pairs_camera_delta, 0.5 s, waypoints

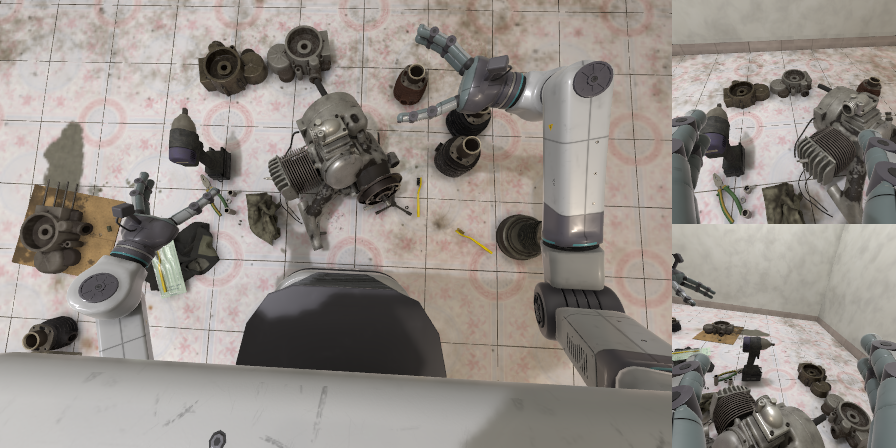R 149 -278 460, -97 -22 12, 20 -97 -15, 126, tips 0 -75 146, 12 74 147, -12 74 147. L -341 -79 527, 15 -82 55, 98 17 0, 126, tips 0 75 145, 12 -74 147, -12 -74 147. Camera 1055, -3 -9 -100

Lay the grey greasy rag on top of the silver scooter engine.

R: position x=+0 y=+0 z=-1 | L: position x=+29 y=+53 z=+179 rotation rx=-12.9 ry=+0.0 rz=-8.8 thumb thumb_x=+0 thumb_y=-1 thumb_z=+0 index index_x=+0 index_y=+1 index_z=+0 middle middle_x=+0 middle_y=+1 middle_z=+0
